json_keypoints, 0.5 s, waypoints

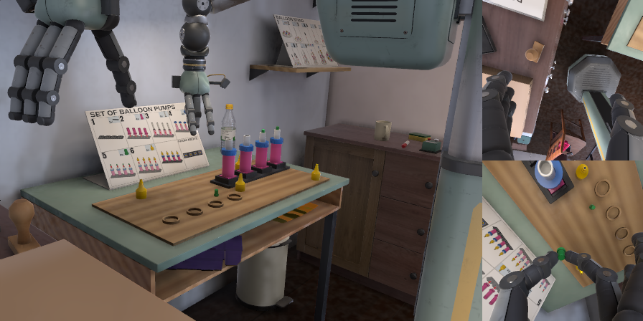R 561 -216 182, 0 0 -100, -75 66 0, 6, tips 0 -14 145, 23 91 137, 0 10 146, -23 92 138. L 333 354 322, 0 0 -100, 0 -100 0, 126, tips 0 76 145, 23 -74 147, 0 -74 147, -23 -74 147. Base. Camera -74 724 398, 44 -86 -26, -88 -47 5
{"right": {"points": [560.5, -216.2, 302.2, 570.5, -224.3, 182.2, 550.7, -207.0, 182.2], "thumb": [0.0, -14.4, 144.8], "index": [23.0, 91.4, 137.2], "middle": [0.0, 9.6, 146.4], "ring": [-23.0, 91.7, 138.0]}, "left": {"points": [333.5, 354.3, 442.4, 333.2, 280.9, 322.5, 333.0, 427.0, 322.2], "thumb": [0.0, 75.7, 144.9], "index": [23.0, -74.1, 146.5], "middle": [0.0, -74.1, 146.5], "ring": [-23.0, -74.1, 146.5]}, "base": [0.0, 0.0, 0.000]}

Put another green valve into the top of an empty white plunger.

{"right": {"points": [489.3, -360.3, 320.3, 496.8, -366.0, 200.3, 481.2, -353.5, 200.3], "thumb": [0.0, -12.0, 144.2], "index": [23.0, 91.8, 137.1], "middle": [0.0, 5.2, 144.8], "ring": [-23.0, 91.6, 138.1]}, "left": {"points": [333.3, 353.3, 443.1, 333.1, 280.2, 323.1, 333.0, 426.3, 323.1]}}
